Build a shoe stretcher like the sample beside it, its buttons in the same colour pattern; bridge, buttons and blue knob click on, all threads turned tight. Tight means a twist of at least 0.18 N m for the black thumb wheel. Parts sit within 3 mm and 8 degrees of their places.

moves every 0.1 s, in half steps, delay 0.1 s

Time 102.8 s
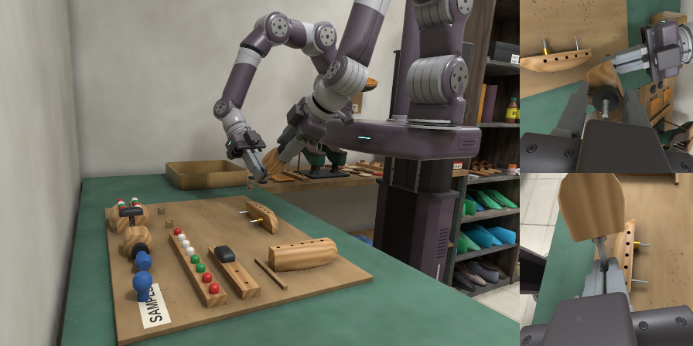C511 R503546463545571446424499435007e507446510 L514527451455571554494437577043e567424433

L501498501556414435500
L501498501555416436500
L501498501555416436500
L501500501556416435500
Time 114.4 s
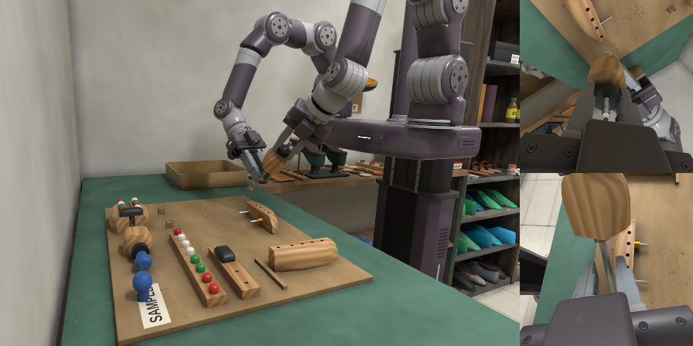C511 R503546463545571446424499435024e507446510 L514528451455571554417445502030e565423432

R496506507 L501498501518472479500
R490516513 L501498501534446460500
R486528520 L500496500544434450500
R482536524 L500496500542436452500
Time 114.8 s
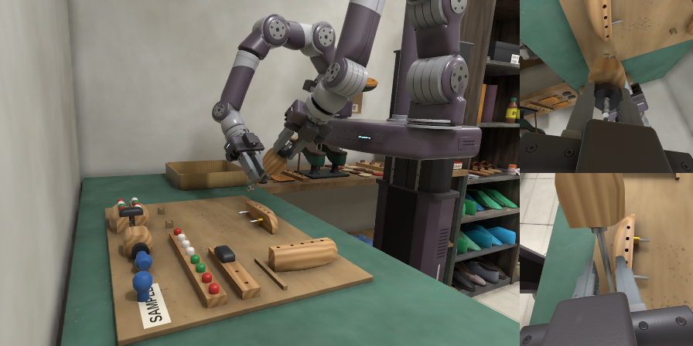C511 R501549465545571446424499435024e506447511 L514528451455571554411465471030e564423431

R479540527501502501500 L503498500527460467500
R480536526
R489524517
R497510508501500501476 L501496501500500503500
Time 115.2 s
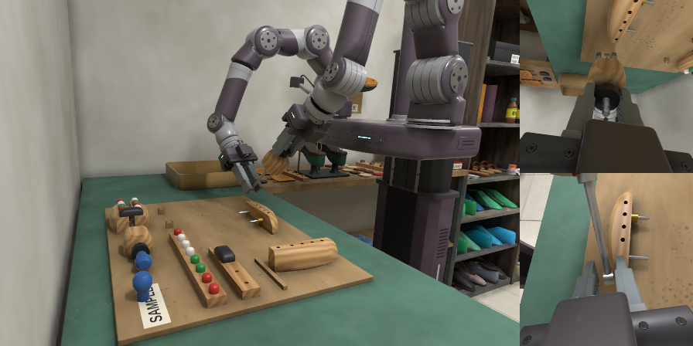C511 R497557470545571446423499436024e501454513 L514528451456571554416488447030e562422431

R501502504
hold
L501498499
hold
hold
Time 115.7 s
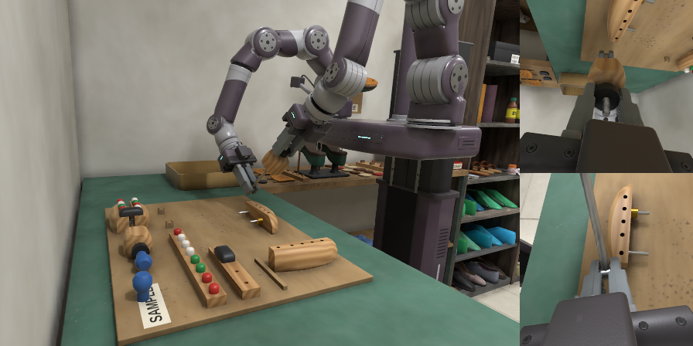C511 R496558471545571446423500436011e500455514 L514528451455571554416488447030e562422430

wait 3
L503496500
hold
hold
R501500501 L501496499477532526500
L501496499459560547500
L503498500468548538500
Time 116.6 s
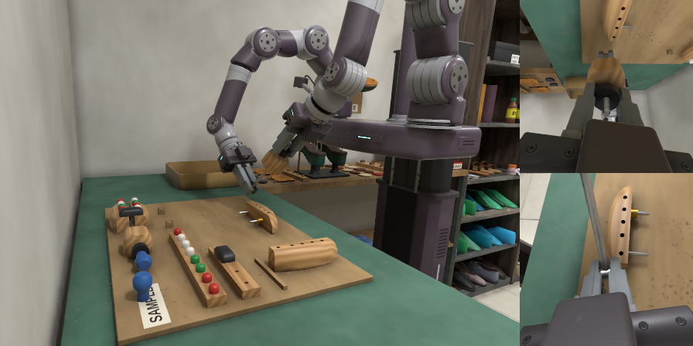C511 R496558471545571446423500436011e500456514 L514528451455571554412473462029e563422431

L503496500487518516500
hold
L501496499499502501500
hold
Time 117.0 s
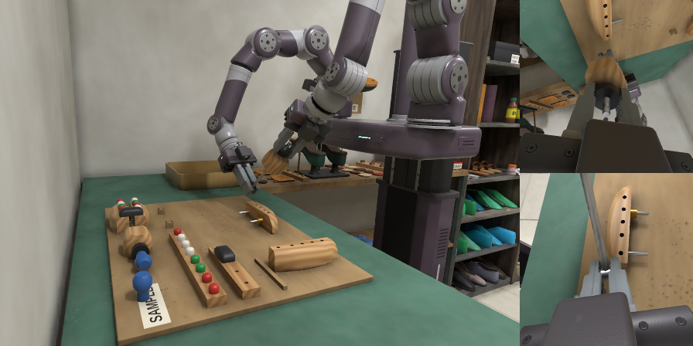C511 R496558471544571445423499436011e500455514 L514528451455571554411461477029e564422431

hold
R503498503500498500516
hold
hold
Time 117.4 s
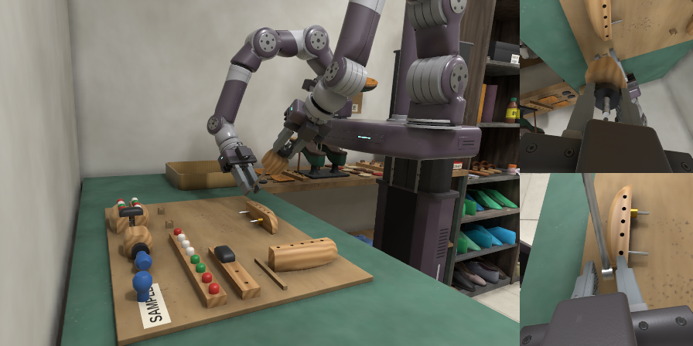C511 R496558471544571445423499436026e500456514 L514528451455571554411460478029e564422431

hold
R503496497
R508488491
R516474484 L503498500504496496500
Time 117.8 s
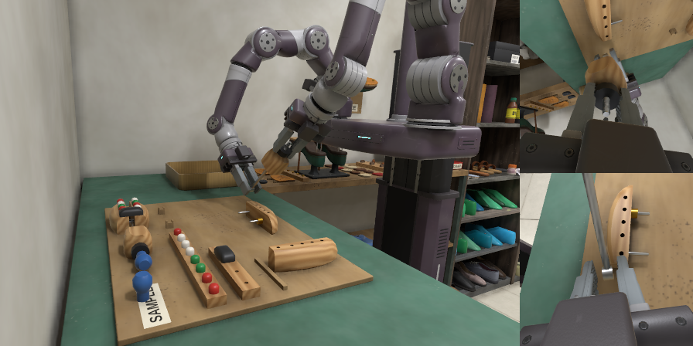C511 R497557470545571446423499436027e500455514 L514528451455571554411460478029e564422431

R525460474 L503498500520470477500
R531448466 L503498500538440456500
R534442463500500497500 L503498500549424445500
R531446463 L501498501551424443500
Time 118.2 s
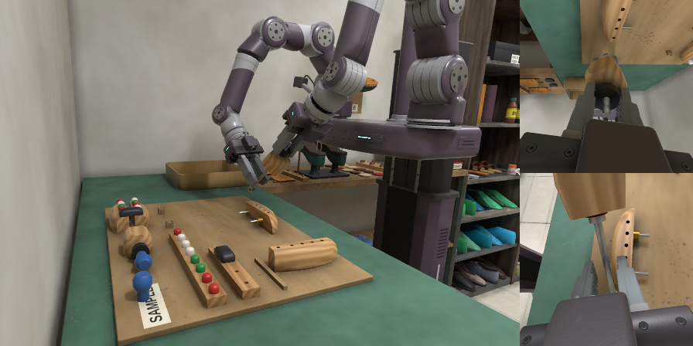C511 R502549464545571446423499436027e505449511 L514528451455571554416487448029e563422431

R521464476 L501498501549424442500
R510482490 L501496501549424442500
L501496501549422442500
R501498501 L501498501549422442500
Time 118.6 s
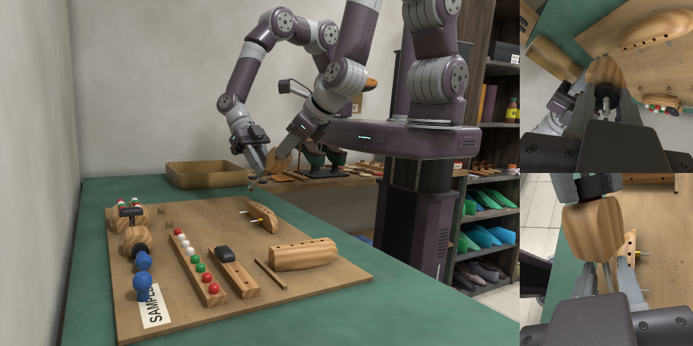C511 R505542460545571446423500436027e510443509 L514528451455571554462540416029e561421430

L501498501549424442500
L501498501549424442500
L501498501549422442500
L501498501549422442500
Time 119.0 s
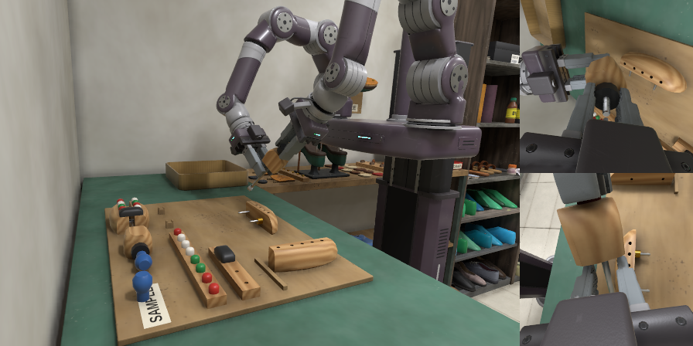C511 R505543460545571446423500436027e510443509 L514528451455571554532569435029e560421429

L503496500549424442500
L503496500551424443500
L503498503551424443500
L503498503545430446500
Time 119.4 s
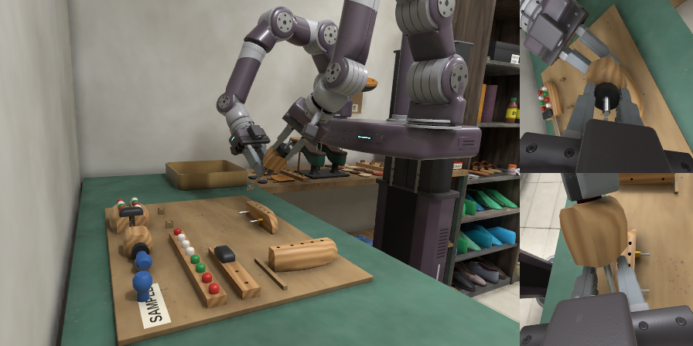C511 R505543460545571446423500436027e510443509 L514528451455571554578561485029e559420428

L501498501528454466500
R501498501500500500473
L501498501501498499500
hold
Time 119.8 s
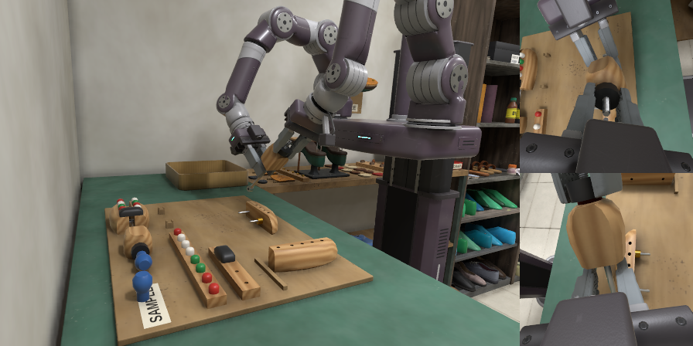C511 R505543460545571446423500436011e510443509 L514528451455571554589538525029e558420429

hold
hold
hold
L503496500500498503514
hold
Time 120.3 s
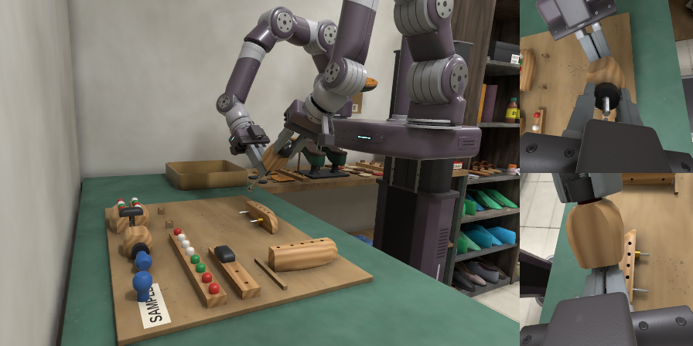C511 R505543460545571446424500435007e510443509 L514528451456571554590537524029e558420428

hold
hold
L504494496500500500500
L511482489
